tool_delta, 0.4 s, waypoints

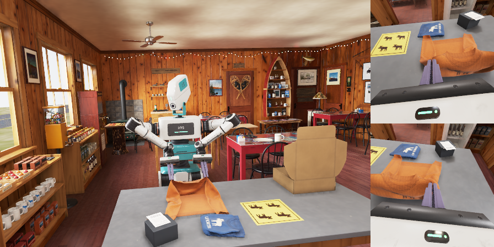R -108 552 1486, 10 60 -80, -99 4 -10, 3. L 114 551 1513, 10 60 -79, -99 -5 -16, 4. Base. Camera 672, 0 13 99, 100 4 0

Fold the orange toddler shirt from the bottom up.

R449502490500499500497 L447497491500499500496 B500500500
